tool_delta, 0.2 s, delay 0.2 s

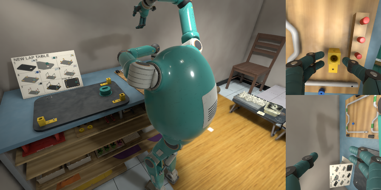R -43 125 1109, -41 62 67, 33 79 -52, 69, tips 0 -44 145, 12 43 147, -12 43 147. L 88 551 1137, 1 100 1, 56 0 -83, 40, tips 0 29 145, 12 -28 147, -12 -28 147. Base. Camera 1466, -1 54 84, 100 1 0

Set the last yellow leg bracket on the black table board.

R500500500500500500501t500500500i500500500m500500500 L499501520500500500486t500493500i500508500m500508500 B500500500
